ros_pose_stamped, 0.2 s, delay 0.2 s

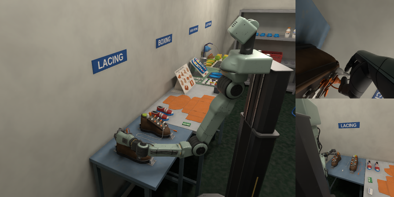R 702 -125 179, 4 -99 -14, 99 2 14, 9, tips 22 36 128, 23 77 131, 8 52 89, -13 48 79. Base. Camera 508 1066 1002, 2 -90 -43, -100 -2 -1
pose: {position: {x: 0.7015, y: -0.1250, z: 0.1785}, orientation: {x: 0.560, y: 0.508, z: -0.419, w: 0.503}}
gripper: {position: 0.0090}
thumb: {thumb_x: 0.0219, thumb_y: 0.0364, thumb_z: 0.1284}
index: {index_x: 0.0234, index_y: 0.0765, index_z: 0.1309}
middle: {middle_x: 0.0084, middle_y: 0.0524, middle_z: 0.0889}
ring: {ring_x: -0.0132, ring_y: 0.0481, ring_z: 0.0793}
base: {forward: 0.0000, left: 0.0000, turn_left: 0.000}

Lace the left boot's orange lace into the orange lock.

pose: {position: {x: 0.6997, y: -0.1088, z: 0.1870}, orientation: {x: 0.560, y: 0.508, z: -0.419, w: 0.503}}
gripper: {position: 0.0091}
thumb: {thumb_x: 0.0214, thumb_y: 0.0367, thumb_z: 0.1285}
index: {index_x: 0.0234, index_y: 0.0763, index_z: 0.1309}
middle: {middle_x: 0.0084, middle_y: 0.0523, middle_z: 0.0896}
ring: {ring_x: -0.0132, ring_y: 0.0481, ring_z: 0.0798}
base: {forward: 0.0002, left: 0.0000, turn_left: 0.000}
